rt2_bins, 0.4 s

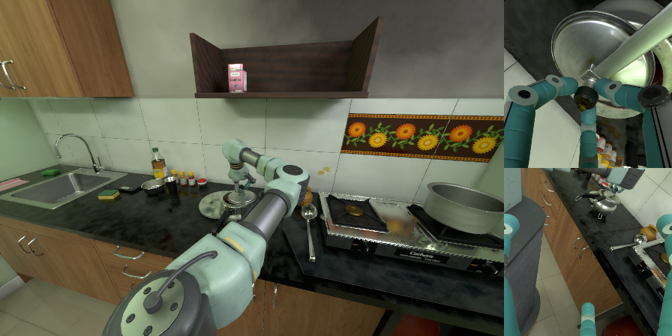R 330 -106 403, -12 94 -32, 99 8 -13, 142, tips 0 -82 147, 71 41 147, -71 41 147. L 399 714 206, 25 27 -93, -67 -65 -37, 22, tips 0 17 145, 17 -11 146, -17 -9 145. Camera 74 80 617, 48 78 -40, 85 -52 0

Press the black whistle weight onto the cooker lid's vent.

0 128 128 128 128 128 128 0 128 128 128 128 128 128 128 128 128 128 128 131 128 128 128 157 128 143 129 138 122 129 118 121 129
